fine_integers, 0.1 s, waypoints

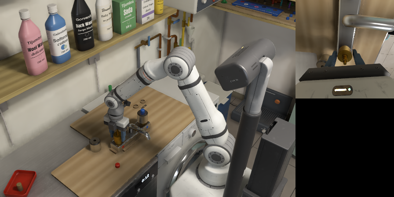R 510 138 85, -1 0 -100, -98 -20 1, 50. Base. Camera -306 886 1147, 51 -61 -61, -77 -64 0
50961,13764,8514,24277,-19803,-48,5047,0,0,0

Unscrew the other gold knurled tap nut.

50960,13753,8514,24044,-20090,-55,5047,-5,-8,9
